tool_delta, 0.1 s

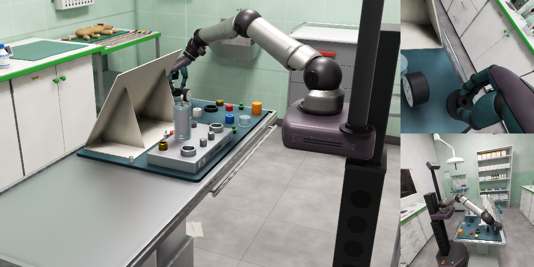R -95 564 1914, 0 100 -1, -97 0 -23, 18, tips 15 29 124, 24 62 126, 6 62 125, -10 40 62, -21 40 55. Base. Camera 635, 0 37 93, 100 0 0

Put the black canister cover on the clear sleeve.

R525482449500500502485t501512497i499493498m500494498r500500497l500500498 B500500500
